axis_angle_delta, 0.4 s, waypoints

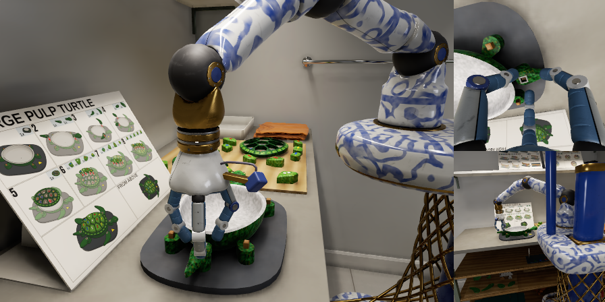R 468 449 878, 2 -1 -100, 71 71 0, 38, tips 0 -27 146, 24 13 147, -23 14 147. Base. Camera 332 846 1149, 22 -93 -29, -97 -23 -1

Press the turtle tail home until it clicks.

position: 0.3 -0.7 0.0; rotation: 0.04 0.21 -0.98 4.5; gripper: 2.4; thumb: 0.0 0.8 0.1; index: -0.7 -0.4 0.0; middle: 0.8 -0.5 0.0
base: 0.0 0.0 0.0
